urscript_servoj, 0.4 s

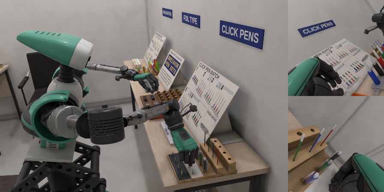R joints 133 54 -125 110 70 -94 124, 538 -318 838, 0 -1 -100, 32 -95 0, 0, tips 15 36 125, 17 52 126, 6 44 72, -10 40 64, -21 40 57. L joints 101 96 -93 130 152 -13 -64, 503 195 939, 44 -52 -74, -56 48 -67, 8, tips 15 -35 125, 21 -58 125, 4 -59 126, -12 -59 122, -28 -61 110. Torso joints 142. Base. Camera 301 -1034 1446, 11 91 -40, 98 -16 -8
servoj([2.3159, 0.9403, -2.1819, 1.9122, 1.2213, -1.6445, 2.1648]) # right
rq_move(255) # right
set_thumb([0.015, 0.036, 0.125]) # right
set_index([0.017, 0.052, 0.126]) # right
set_middle([0.006, 0.044, 0.072]) # right
set_ring([-0.010, 0.040, 0.064]) # right
set_little([-0.021, 0.040, 0.057]) # right
servoj([1.7648, 1.6805, -1.6193, 2.2699, 2.6567, -0.2215, -1.1091]) # left
rq_move(233) # left
set_thumb([0.015, -0.035, 0.125]) # left
set_index([0.021, -0.058, 0.125]) # left
set_middle([0.004, -0.059, 0.126]) # left
set_ring([-0.012, -0.059, 0.122]) # left
set_little([-0.028, -0.061, 0.110]) # left
set_torso([0.142])
set_base([0.000, 0.000, 0.0000])

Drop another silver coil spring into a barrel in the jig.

servoj([2.3308, 0.9482, -2.1714, 1.9115, 1.2302, -1.6593, 2.1463]) # right
set_thumb([0.015, 0.041, 0.123]) # right
set_index([0.016, 0.051, 0.124]) # right
set_middle([0.006, 0.044, 0.071]) # right
set_ring([-0.010, 0.041, 0.063]) # right
set_little([-0.021, 0.040, 0.056]) # right
servoj([1.7652, 1.6809, -1.6198, 2.2699, 2.6578, -0.2217, -1.1102]) # left
set_index([0.021, -0.058, 0.126]) # left
